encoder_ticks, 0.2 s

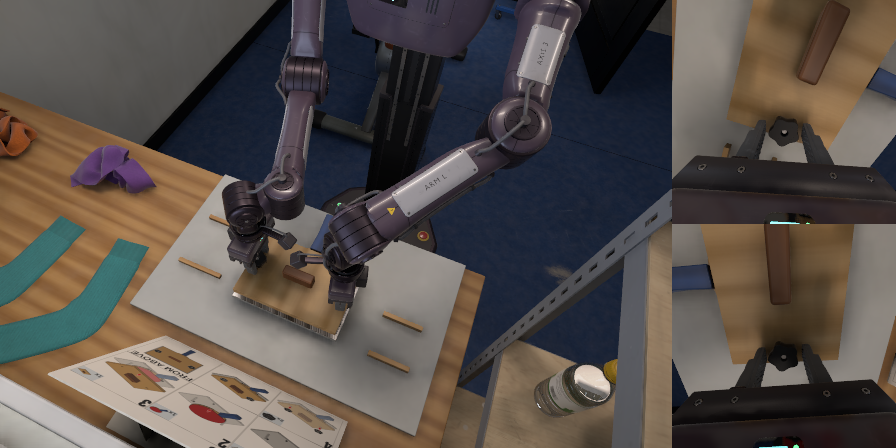R joints 31 -10 -15 57 68 -89 37, 561 -135 77, 0 0 -100, 100 4 0, 47. L joints 67 8 -84 46 -75 -18 -129, 560 65 76, 0 0 -100, -96 -28 0, 47. Torso joints 892. Base. Camera 902 170 910, -50 -19 -84, -40 92 3
2400,1931,1879,2702,2827,1034,2469,47,2806,2136,1087,2577,1195,1842,582,47,892,0,0,2048

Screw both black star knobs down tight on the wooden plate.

2397,1933,1878,2706,2829,1032,2467,47,2806,2136,1087,2577,1195,1842,583,47,892,0,0,2048
